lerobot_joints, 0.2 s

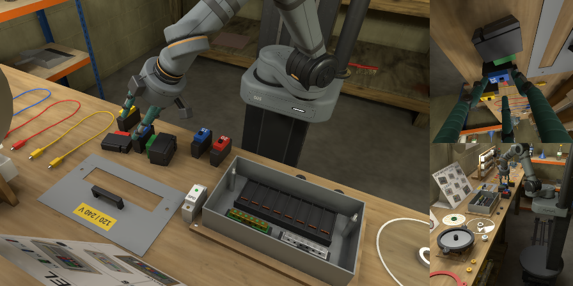R joints -46 82 24 105 -52 42 39, 463 -251 915, 4 -52 -85, 83 49 -26, 63. Torso joints 659. Camera 933 198 1401, -68 -32 -66, -45 89 3
{"j1.pos": -45.5, "j2.pos": 82.2, "j3.pos": 23.5, "j4.pos": 105.4, "j5.pos": -52.2, "j6.pos": 42.4, "j7.pos": 38.7, "grip.pos": 49, "t1.pos": 659.3}

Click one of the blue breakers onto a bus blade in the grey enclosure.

{"j1.pos": -45.5, "j2.pos": 82.2, "j3.pos": 23.5, "j4.pos": 105.5, "j5.pos": -52.2, "j6.pos": 42.4, "j7.pos": 38.7, "grip.pos": 32, "t1.pos": 659.3}
